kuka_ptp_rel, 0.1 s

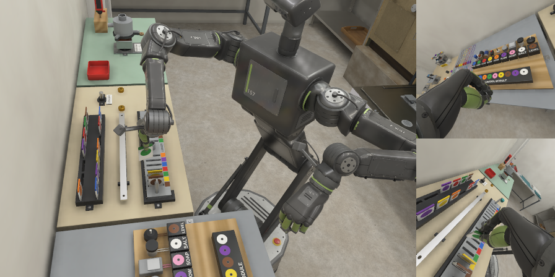R joints 107 11 -120 78 -73 108 -11, 480 -147 151, -2 -4 -100, -37 -93 4, 0, tips 15 38 125, 24 51 126, 6 54 125, -10 42 56, -22 41 51. L joints 72 96 -62 132 -106 67 -139, 382 365 206, 1 0 -100, -100 0 -1, 0, tips 15 -42 124, 24 -50 125, 6 -50 125, -10 -42 60, -22 -40 55. Torso joints 446. Base. Camera 920 558 947, -53 -51 -67, -75 66 9

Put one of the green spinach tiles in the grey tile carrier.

R: PTP_REL {A1 -2.01, A2 -1.20, A3 -0.25, A4 -0.92, A5 0.36, A6 -0.92, A7 2.50}
L: PTP_REL {A1 0.02, A2 -0.02, A3 0.04, A4 0.07, A5 -0.01, A6 0.08, A7 0.07}
